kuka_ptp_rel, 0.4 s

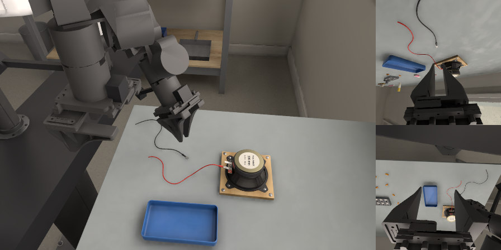R joints 41 12 82 88 91 38, 259 -98 1019, 0 -3 -100, -4 100 -3, 75. L joints 38 13 120 10 96 9, 389 55 871, 53 -29 -80, 46 89 -1, 18. Camera 516 -370 1359, -18 68 -71, 97 23 -2

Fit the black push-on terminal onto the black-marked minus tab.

L: PTP_REL {A1 0.75, A2 3.21, A3 5.25, A4 -10.87, A5 0.37, A6 -1.23}
